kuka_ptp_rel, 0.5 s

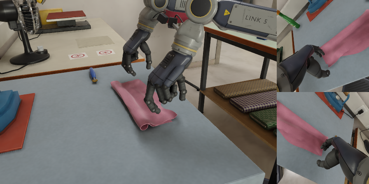R joints 71 23 -72 94 21 -76 2, 458 -278 53, -21 -1 -98, 98 3 -21, 44, tips 15 18 125, 23 76 126, 6 77 126, -10 41 66, -21 39 60. L joints -22 22 -17 81 -9 -83 40, 460 -17 54, -22 -1 -98, -98 -3 22, 60, tips 15 -9 125, 24 -85 125, 6 -85 125, -10 -40 66, -21 -39 60. Torso joints 725. Camera 675 456 346, -24 -86 -45, -96 29 -4

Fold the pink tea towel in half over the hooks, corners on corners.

R: PTP_REL {A1 -0.12, A2 0.08, A3 0.05, A4 -0.11, A5 0.05, A6 0.04, A7 0.05}
L: PTP_REL {A1 -2.28, A2 -6.03, A3 -1.73, A4 4.94, A5 -3.42, A6 -0.20, A7 4.60}
L: GRIP(60.6)
